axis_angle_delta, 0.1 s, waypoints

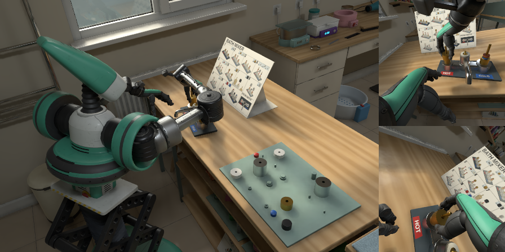R 655 -44 88, -1 2 -100, 100 7 0, 33, tips 13 23 124, 24 70 125, 6 71 125, -10 43 56, -22 42 51. L 530 54 73, -6 -46 -89, -97 23 -5, 96, tips 15 12 123, 21 -106 124, 4 -106 125, -13 -107 122, -28 -104 102. Base. Camera -527 -834 927, 67 47 -58, 51 -85 -10

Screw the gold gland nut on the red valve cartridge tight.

right position: 0.1 0.1 0.1; rotation: -0.02 0.01 -1.00 40.3; gripper: 1.8; thumb: 0.4 2.0 -0.6; index: -0.1 -0.9 -0.2; middle: 0.0 -1.1 -0.3; ring: 0.0 -0.1 0.0; little: 0.1 0.0 0.0
left position: -0.1 0.1 0.1
base: 0.0 -0.1 0.0
